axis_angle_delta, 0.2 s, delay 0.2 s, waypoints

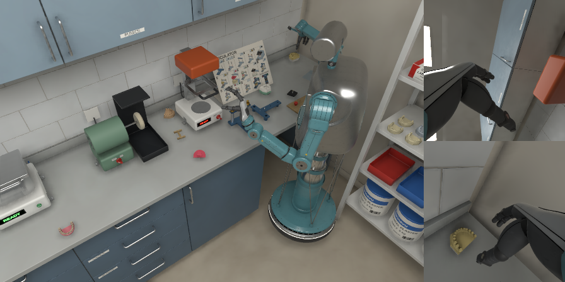R 253 -798 1039, 12 -6 -99, -44 -90 0, 78, tips 15 0 124, 24 93 125, 6 94 125. L 498 217 1237, 97 -6 22, 23 9 -97, 96, tips 15 12 123, 21 -106 124, 4 -106 125. Base. Camera 98 1479 2232, 26 -67 -70, -94 -33 -3

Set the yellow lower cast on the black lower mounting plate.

right position: 3.7 -2.2 -5.9; rotation: -0.15 -0.18 -0.97 13.2; gripper: 7.9; thumb: 0.0 0.0 0.0; index: 0.0 0.0 0.0; middle: 0.0 0.0 0.0
left position: 0.0 0.0 0.0
base: 0.0 0.0 0.0
